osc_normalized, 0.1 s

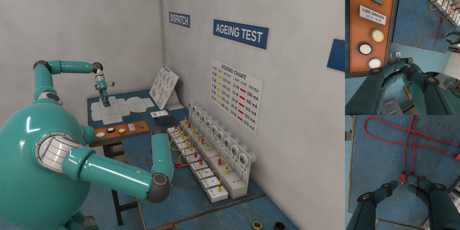R 426 -196 53, 2 -4 -100, 98 20 1, 19, tips 0 -18 145, 12 18 146, -12 18 146. L 360 395 230, -2 -51 -86, -3 -86 51, 0, tips 0 5 144, 12 -3 146, -12 -3 146. Base. Camera 36 -984 824, 44 78 -45, 86 -51 -3

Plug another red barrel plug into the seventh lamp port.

[0.000, 0.001, -0.041, 0.000, 0.000, 0.000, 0.73, 0.000, -0.020, 0.011, 0.000, 0.010, 0.004, 0.000, 0.015, 0.011, 0.000, 0.000, 0.000, 0.000, 0.000, 0.000, 0.99, 0.000, 0.000, 0.000, 0.000, 0.000, 0.000, 0.000, 0.000, 0.000, 0.000, 0.000, 0.000]
